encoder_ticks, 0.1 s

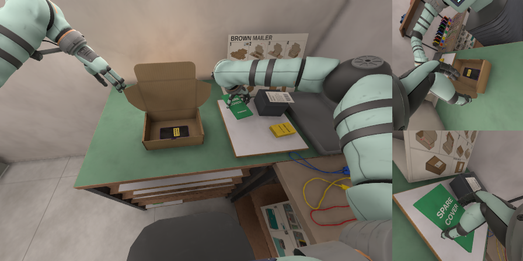R joints 98 52 -92 87 112 -122 174, 583 -262 96, 1 -2 -100, 22 -97 2, 73, tips 12 -2 104, 18 84 105, 4 84 105. L joints 88 54 -50 63 162 -123 -45, 571 204 232, 13 -7 -99, 50 87 1, 51, tips 12 -8 105, 18 -71 105, 3 -71 105. Torso joints 210. Base. Head -8 44. Camera 162 -11 502, 59 -10 -80, -14 -99 2
3160,2644,996,3032,3322,665,4025,73,12,-2,104,18,84,105,4,84,105,3049,2665,1475,2764,3892,648,1533,51,12,-8,105,18,-71,105,3,-71,105,210,0,0,2048,1958,2548

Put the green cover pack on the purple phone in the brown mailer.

3197,2693,970,3182,3296,702,3996,59,13,11,105,18,76,106,4,80,106,3048,2663,1475,2762,3890,648,1532,51,12,-8,105,18,-72,105,3,-71,105,210,0,0,2048,1959,2548
